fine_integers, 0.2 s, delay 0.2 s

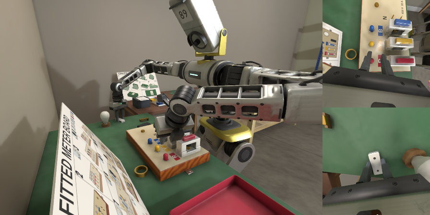R 461 -328 816, 0 0 -100, 82 58 0, 27. L 310 200 914, 3 -58 -81, -100 -6 1, 27. Base. Camera 462 669 1183, -26 -92 -29, -96 28 -2
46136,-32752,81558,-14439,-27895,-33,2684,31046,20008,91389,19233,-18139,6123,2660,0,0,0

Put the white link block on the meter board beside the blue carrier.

43878,-29261,86410,-12104,-28997,-43,25,31045,20008,91388,19233,-18138,6124,2660,-18,-5,0
